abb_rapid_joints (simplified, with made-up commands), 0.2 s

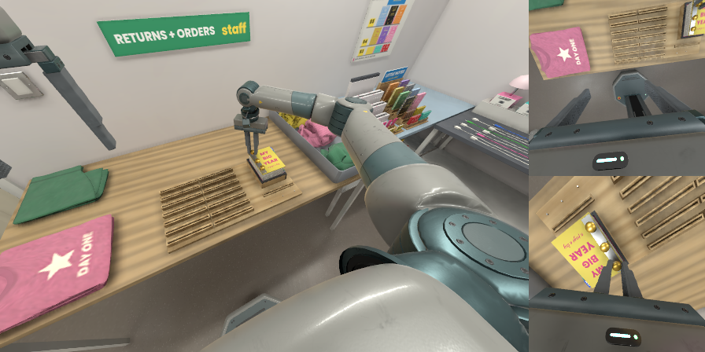R joints 79 38 -80 80 -100 91 -96, 703 -278 932, 0 0 -100, 67 74 0, 21. L joints 122 37 -84 112 -56 102 -100, 461 155 1279, 0 0 -100, 0 -100 0, 128. Torso joints 740. Base. Camera 126 -37 1463, 59 -31 -75, -46 -89 0
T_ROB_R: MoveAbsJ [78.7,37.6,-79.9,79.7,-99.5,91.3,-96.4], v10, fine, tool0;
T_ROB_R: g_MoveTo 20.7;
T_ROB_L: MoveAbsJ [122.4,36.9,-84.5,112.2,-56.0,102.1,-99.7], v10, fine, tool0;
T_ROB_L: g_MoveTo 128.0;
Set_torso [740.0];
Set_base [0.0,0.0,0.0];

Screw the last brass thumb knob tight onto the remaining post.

T_ROB_R: MoveAbsJ [78.4,37.6,-80.0,79.8,-99.7,91.0,-96.2], v20, fine, tool0;
T_ROB_R: g_MoveTo 14.8;
Set_base [0.0,-0.1,0.0];
